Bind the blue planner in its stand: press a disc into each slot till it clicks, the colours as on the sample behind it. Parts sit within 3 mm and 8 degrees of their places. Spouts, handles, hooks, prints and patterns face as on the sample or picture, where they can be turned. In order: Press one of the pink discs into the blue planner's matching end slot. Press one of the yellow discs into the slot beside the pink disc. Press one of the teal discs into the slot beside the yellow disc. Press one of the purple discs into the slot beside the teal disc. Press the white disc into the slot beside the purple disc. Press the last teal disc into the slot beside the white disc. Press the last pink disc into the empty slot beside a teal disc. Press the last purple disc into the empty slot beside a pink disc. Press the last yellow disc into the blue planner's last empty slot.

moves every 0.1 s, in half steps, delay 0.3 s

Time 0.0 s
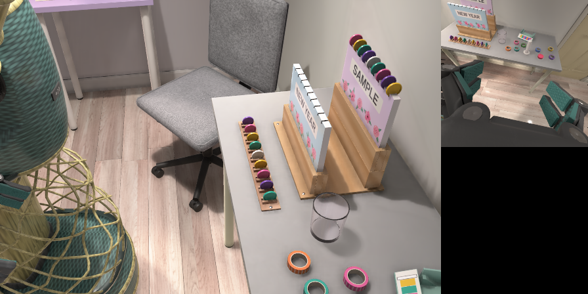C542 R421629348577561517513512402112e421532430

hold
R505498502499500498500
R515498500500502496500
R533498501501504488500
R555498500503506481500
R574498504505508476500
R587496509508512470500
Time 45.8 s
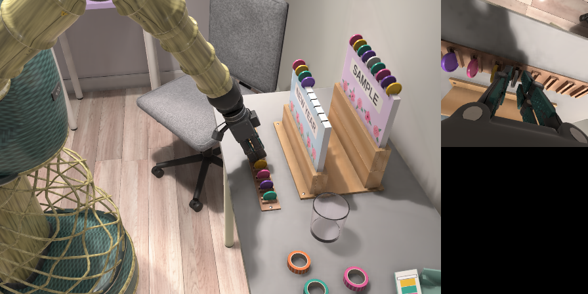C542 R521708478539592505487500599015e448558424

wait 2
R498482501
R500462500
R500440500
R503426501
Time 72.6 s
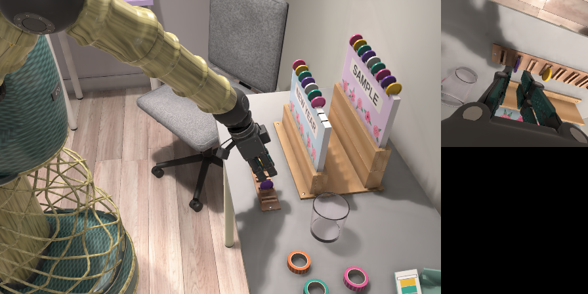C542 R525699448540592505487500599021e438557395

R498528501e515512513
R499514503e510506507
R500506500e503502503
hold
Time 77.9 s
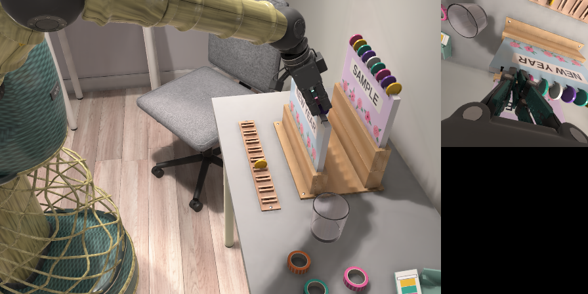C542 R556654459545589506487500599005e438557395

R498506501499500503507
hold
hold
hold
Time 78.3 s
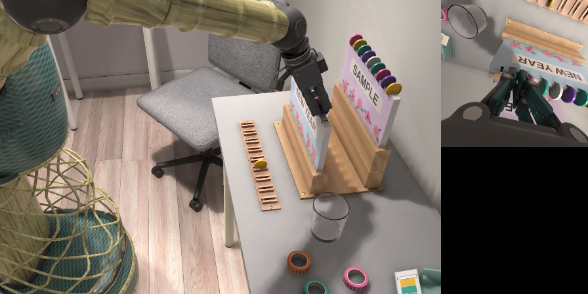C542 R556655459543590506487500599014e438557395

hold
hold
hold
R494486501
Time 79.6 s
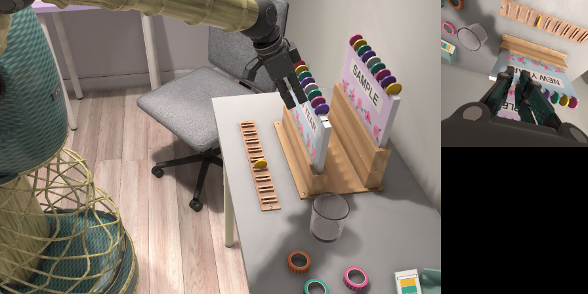C542 R536651460543590505487500599021e425547391

R462590519499500503500e528504538
R465588520499500503500e529504544
R471588518e531508550
R474586516500500504500e533512549
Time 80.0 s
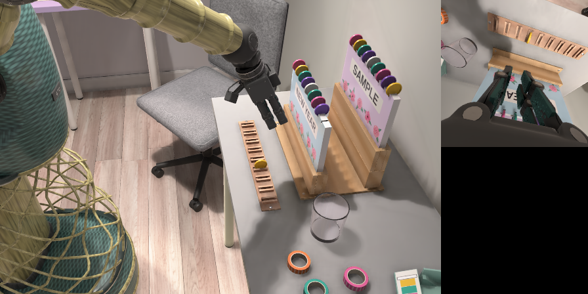C542 R528671464541591505487500599021e430547399

R481572511
R489558505
R495540502
R498524501
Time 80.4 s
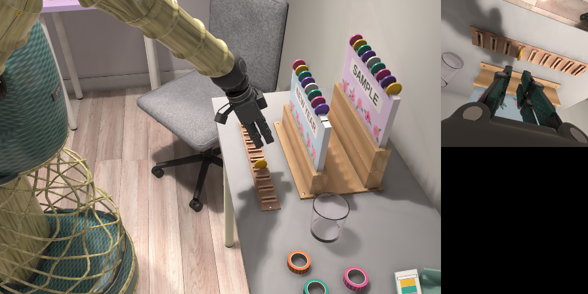C542 R523689468539592505487500599021e437550409

R499512498
hold
hold
hold
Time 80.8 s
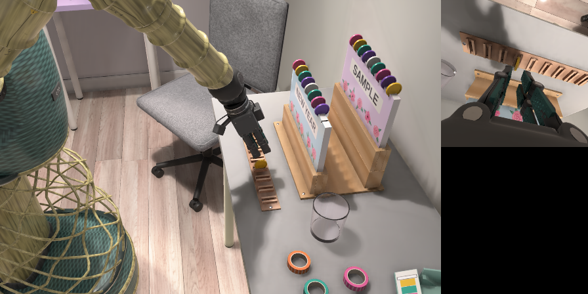C542 R522695468539592505487500599021e440551413

hold
R498516501
R498532501e515508528
R501546502
R501548502
R497540499
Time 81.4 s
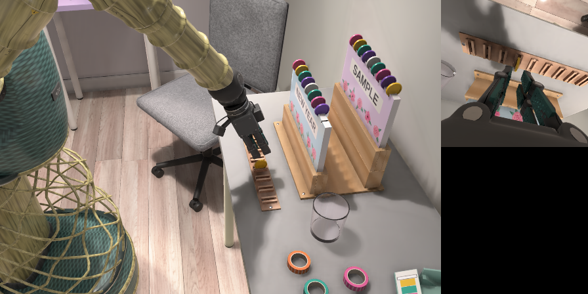C542 R522698468539592505487500599021e442552415

R499526498
R500514500
hold
R500502500
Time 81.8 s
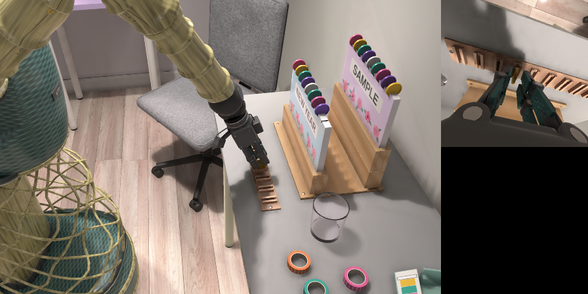C542 R522707468539592505487500599021e446556420

hold
R500500500500500500479
hold
hold
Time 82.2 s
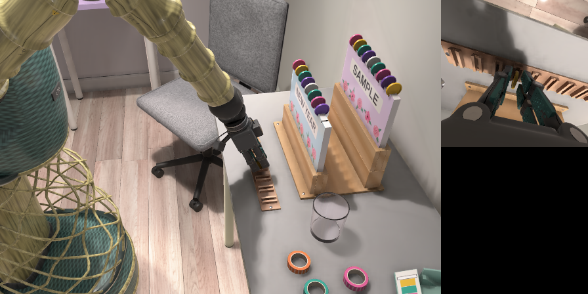C542 R522708468539592505487500599021e446557421

hold
hold
hold
hold
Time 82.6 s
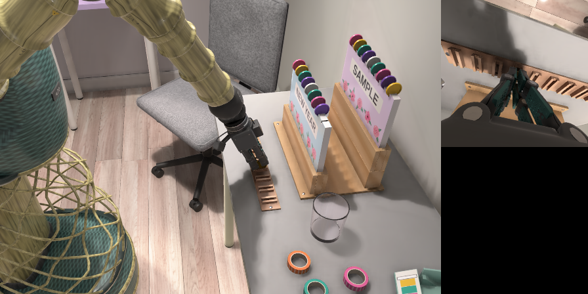C542 R522708468539592505487500599005e446557421

hold
R498484501
R498468501
R500448500
R504432498
R510424493e465476450
R518422487501500497500
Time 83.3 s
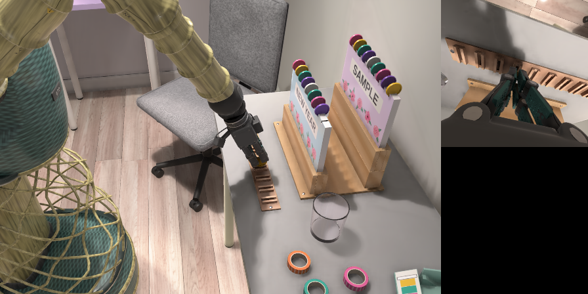C542 R522702468539592505487500599005e443553418

R527416481
R533412476
R533410476e469496440
R535410476501500497500e468494453
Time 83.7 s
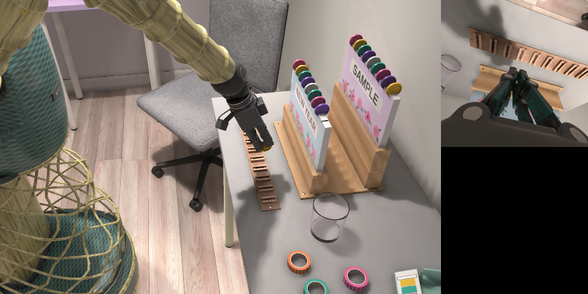C542 R526684465540591505487500599005e435549406

R534408478e470494457
R533408476499500498500e474498461
R537410475499500498500e479498468
R541414475e485502476
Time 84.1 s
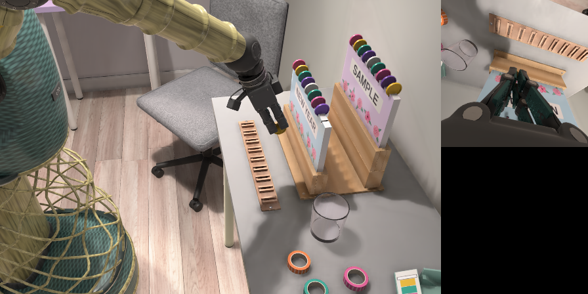C542 R533664460541591506487500599005e428549394

R555426480501500497500e501508487
R567446483
R569472489499500498500
R560492493
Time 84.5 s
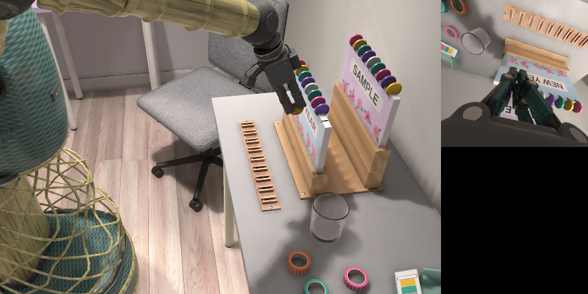C542 R542646454542591506487500599005e425549388

R543498498
R527500501
R512500501
R503502501
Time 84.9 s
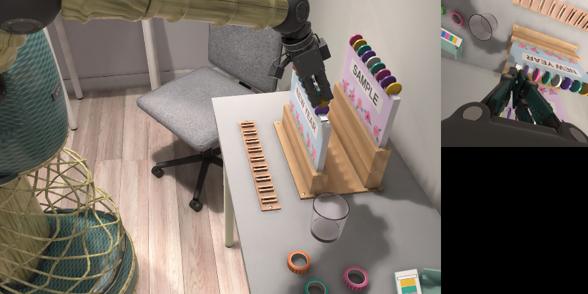C542 R555642452542591506487500599005e432555389

hold
hold
hold
R500516500
R498530501e505502506
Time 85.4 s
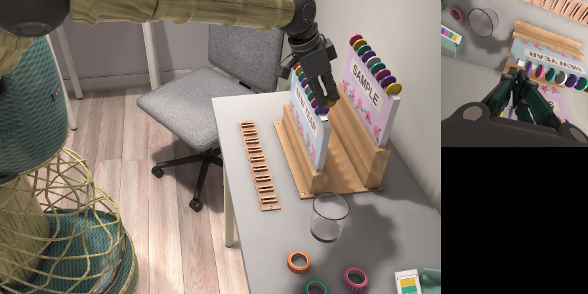C542 R557642452542590506487500599005e433555390

R498538501
R498534501
R498532501
R500526500
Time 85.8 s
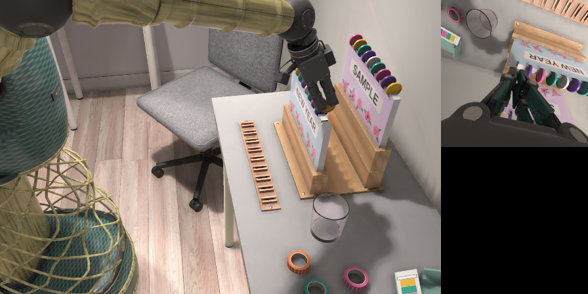C542 R557648452542590506487500599005e434556391

R498522501
R499520503
R501522502
R503530501
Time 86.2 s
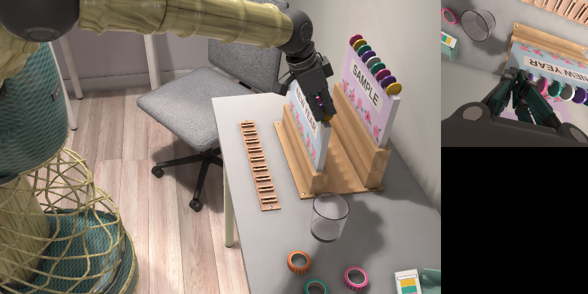C542 R556654452542590506487500599005e436558390

R505540502
R507548501e516512511
R507550501
hold
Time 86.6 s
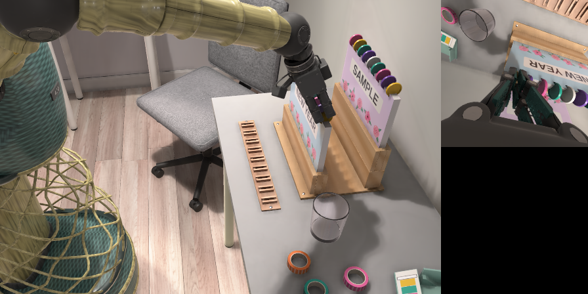C542 R556654452544590506487500599005e436558391

hold
R503534501
R500520500
R501512502
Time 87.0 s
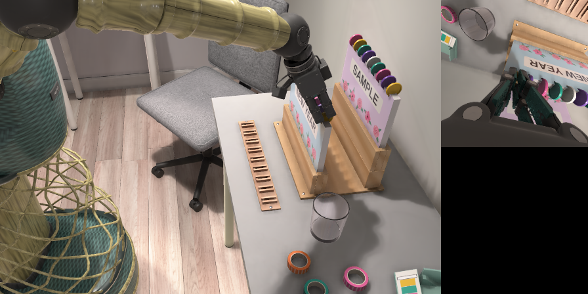C542 R557654452545589506487500599005e436558391

R500508500500500504510
R499506503499500503507
R501502502
hold
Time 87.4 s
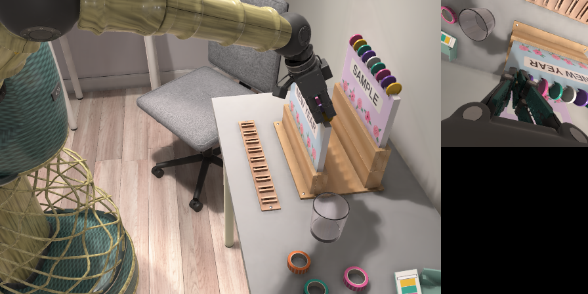C542 R557655452543590506487500599010e436558391

hold
hold
hold
hold
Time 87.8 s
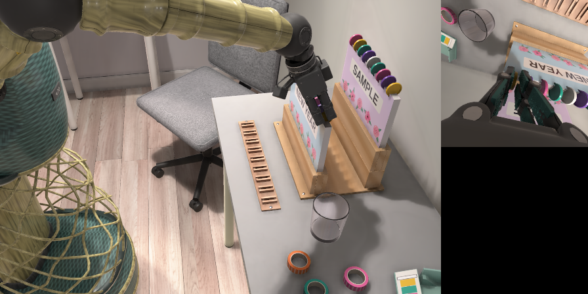C542 R557655452543590505487500599013e436558391

hold
R491484500
R482466499
R468446501e467472491
R455436507500500500540e457462491
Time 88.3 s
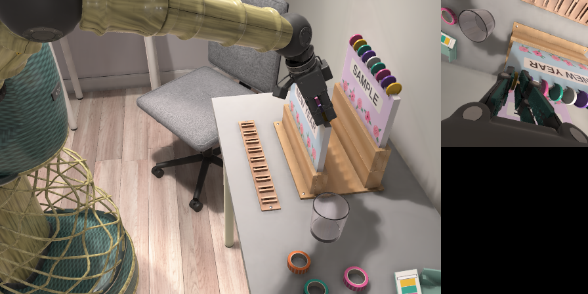C542 R556654452543590505487500599013e436557391

R441436524500500500540e450456496
R427444542500500500540e450452505
R424454556501500502540e454452514
R427460561499500503540
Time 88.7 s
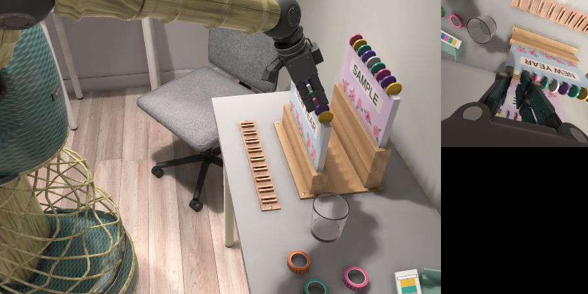C542 R547641454543590505487500599039e426550389

R437470555498500501540
R448476545500500500518
R464482532
R478490519
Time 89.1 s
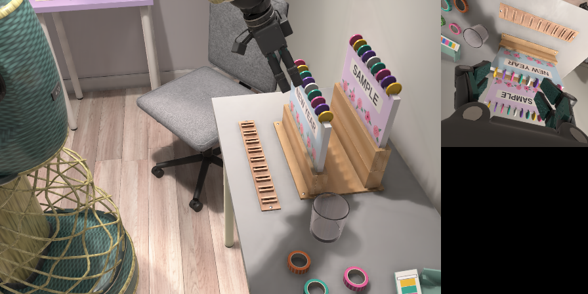C542 R531632466543590505488501599110e417540393

R489496509
hold
hold
hold
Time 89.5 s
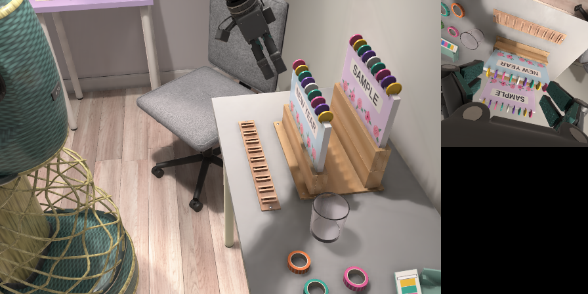C542 R525630471543590505488500599112e414537394

R501500502
hold
hold
hold
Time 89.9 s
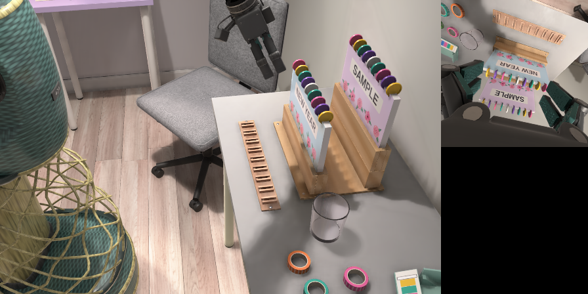C542 R525630471543590505487500599112e414537394

hold
hold
hold
hold
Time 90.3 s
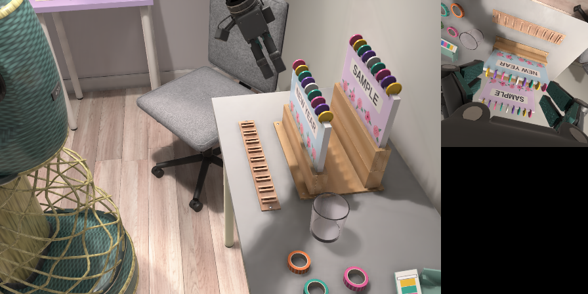C542 R525630471543590505487500599112e414537394

hold
hold
hold
hold
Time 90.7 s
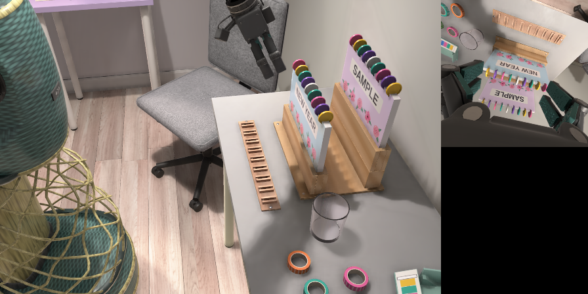C542 R525630471543590505487500599112e414537394

done
